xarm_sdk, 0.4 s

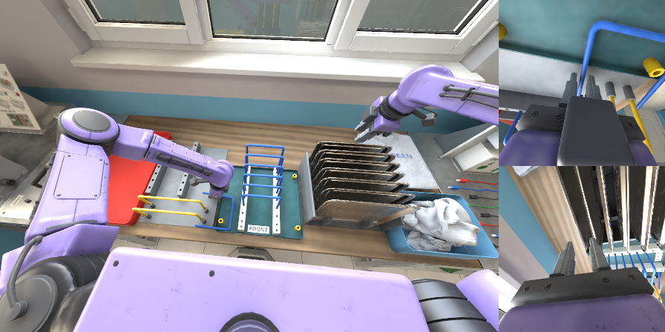R 535 -332 1120, 25 1 -97, -96 13 -24, 30. L 389 186 841, 0 29 -96, -100 -2 0, 20. Base. Head 5 58. Camera 119 6 1533, 53 5 -85, 9 -100 0
right.set_servo_cartesian([535.4, -332.2, 1119.5, -165.8, 2.6, -96.8])
right.set_gripper_position(272)
left.set_servo_cartesian([388.7, 186.1, 840.6, -179.8, 17.0, -88.9])
left.set_gripper_position(181)
base.move(0.0, 0.0, 0.0)
head.move(5.0, 58.0)

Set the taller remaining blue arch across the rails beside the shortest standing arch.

right.set_servo_cartesian([500.6, -263.6, 1129.8, -174.4, 7.0, -110.0])
left.set_servo_cartesian([388.7, 188.3, 831.5, -179.8, 17.1, -88.9])
left.set_gripper_position(0)
